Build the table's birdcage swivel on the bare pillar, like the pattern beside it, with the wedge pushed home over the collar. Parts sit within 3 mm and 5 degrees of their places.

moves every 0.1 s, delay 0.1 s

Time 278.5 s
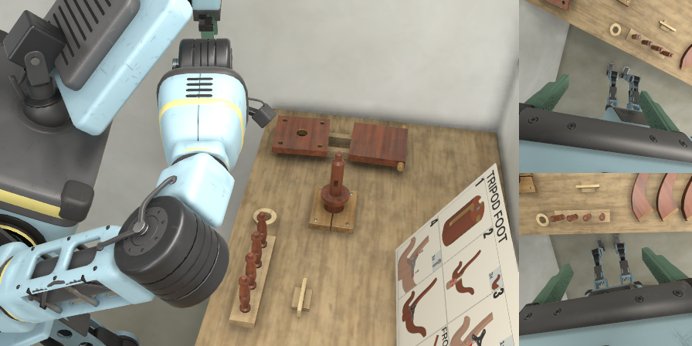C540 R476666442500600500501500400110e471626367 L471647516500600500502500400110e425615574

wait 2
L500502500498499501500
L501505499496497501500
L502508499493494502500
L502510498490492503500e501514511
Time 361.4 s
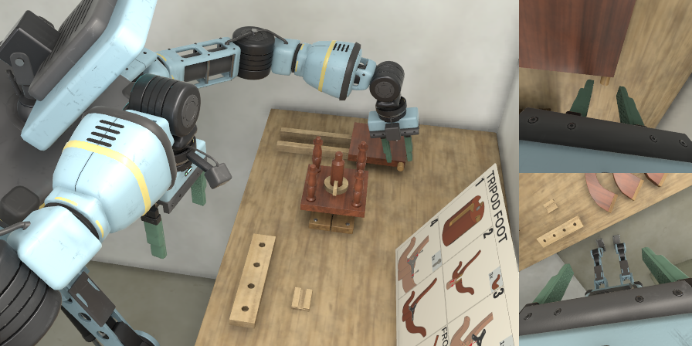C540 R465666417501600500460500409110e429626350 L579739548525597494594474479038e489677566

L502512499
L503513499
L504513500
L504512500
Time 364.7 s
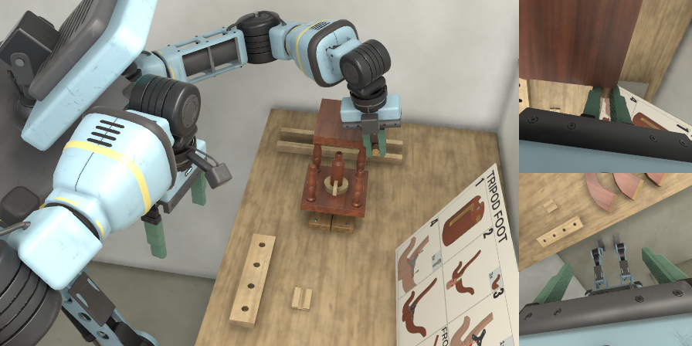C540 R465666417500600500460500409110e429626350 L553701502521598503596480481015e494664560

L487510480500500501500e505500492
L494506491
hold
hold
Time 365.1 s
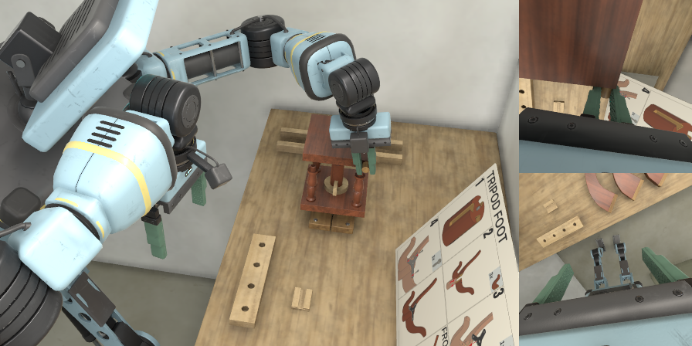C540 R465666417501600500460500409110e429627350 L548704494521598503596480482015e497665557

hold
L500506500500499500500
L500512501499499501500
L500514501499499501500
L501512501
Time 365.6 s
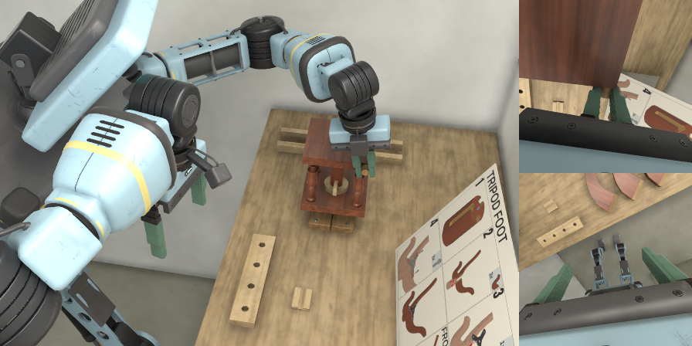C540 R465666417501600500460500409110e429627350 L548706494521598502596480483015e496666557

L500510500500500500500
L500509500
L499507500
L499505501
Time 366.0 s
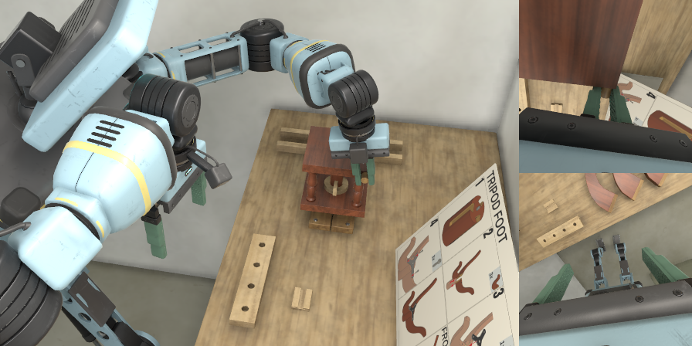C540 R465666417501600500460500409110e429627350 L548711494521598501596480483015e496668558

hold
L500501500
hold
hold
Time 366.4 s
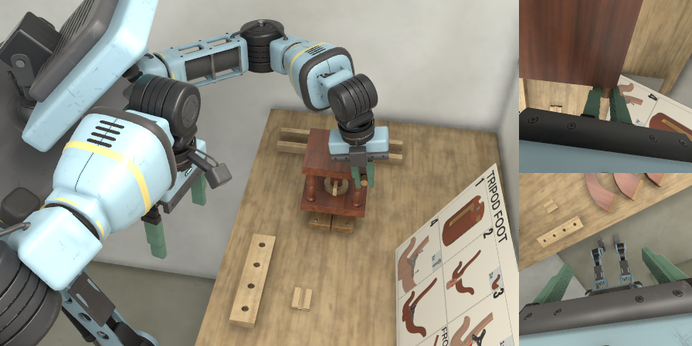C540 R465666417501600500460500409110e429627350 L548713494521598501596480483015e496669558

L499501499499500501513
L499501498
hold
hold
hold
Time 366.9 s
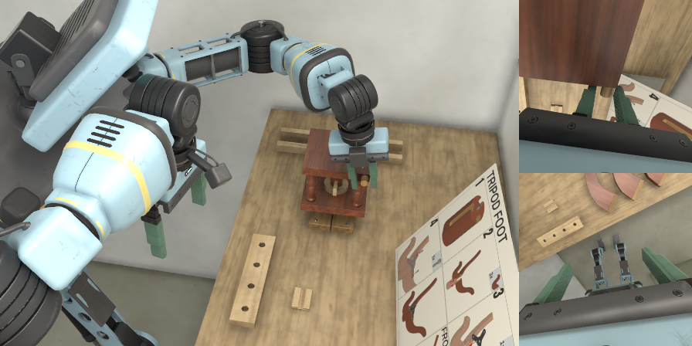C540 R465666417501600500460500409110e429627350 L548713494520598501597480483028e496669558

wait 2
L499495495
L497487491
L493474489
L489463491500500500540
